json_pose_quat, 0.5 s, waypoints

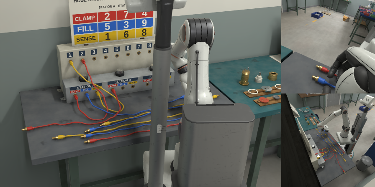R 439 -122 35, 12 -32 -94, -94 -34 -1, 12, tips 24 43 154, 25 90 157, 9 62 105, -14 57 93, -31 55 84. Base. Camera -1028 273 926, 87 -5 -49, -5 -100 2
{"arm": {"position": [0.439, -0.122, 0.035], "rotation": [0.096, 0.807, -0.565, 0.144], "gripper": 0.012, "thumb": [0.024, 0.043, 0.154], "index": [0.025, 0.090, 0.157], "middle": [0.009, 0.062, 0.105], "ring": [-0.014, 0.057, 0.093], "little": [-0.031, 0.055, 0.084]}, "base": [0.000, 0.000, 0.000]}

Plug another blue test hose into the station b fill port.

{"arm": {"position": [0.438, -0.126, 0.035], "rotation": [0.101, 0.804, -0.568, 0.144], "index": [0.024, 0.090, 0.157], "little": [-0.030, 0.055, 0.084]}}
